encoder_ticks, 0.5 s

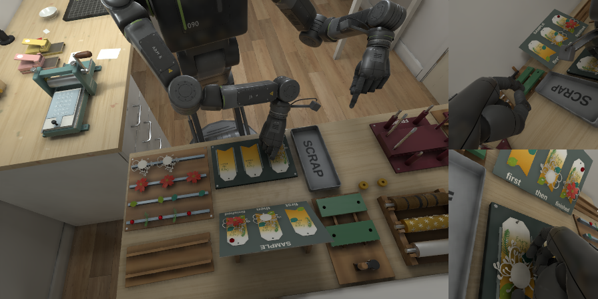R joints 62 -14 -95 70 33 -104 119, 410 119 5, -2 -4 -100, 82 -57 1, 31, tips 15 15 107, 16 78 108, 6 44 72, -10 42 63, -21 39 57. L joints 1 38 31 115 74 -85 -32, 392 384 162, 23 -16 -96, -80 54 -28, 0, tips 33 -78 94, 29 -110 122, 6 -40 64, -10 -38 59, -22 -38 55. Torso joints 374. Base. Camera 786 -104 747, -50 6 -86, 28 96 -9
2750,1891,962,2845,2419,865,3399,31,15,15,107,16,78,108,6,44,72,-10,42,63,-21,39,57,2056,2475,2399,3351,2893,1080,1682,0,33,-78,94,29,-110,122,6,-40,64,-10,-38,59,-22,-38,55,374,0,0,2048

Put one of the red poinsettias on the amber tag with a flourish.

2755,1895,967,2856,2421,856,3398,30,16,15,107,15,79,108,6,44,73,-10,41,65,-21,39,59,2056,2475,2398,3351,2893,1080,1682,0,33,-78,94,29,-109,121,6,-40,64,-10,-38,59,-22,-38,55,374,0,0,2048
